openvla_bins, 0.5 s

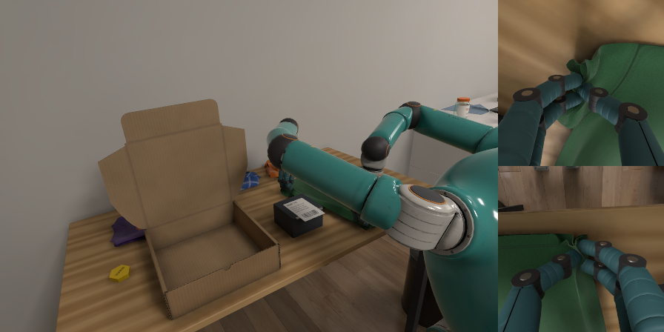R 362 169 890, 1 93 36, -88 18 -44, 0, tips 0 -8 145, 12 5 147, -12 3 146. L 155 78 1110, 6 92 40, 60 -35 72, 0, tips 0 6 146, 12 -7 147, -12 -6 146. Base. Camera 1362, -9 -92 -39

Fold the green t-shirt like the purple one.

134 117 128 113 119 154 0 128 128 128 128 128 128 128 128 128 148 98 128 135 157 155 0 128 128 128 128 128 128 128 128 128 128 128 128
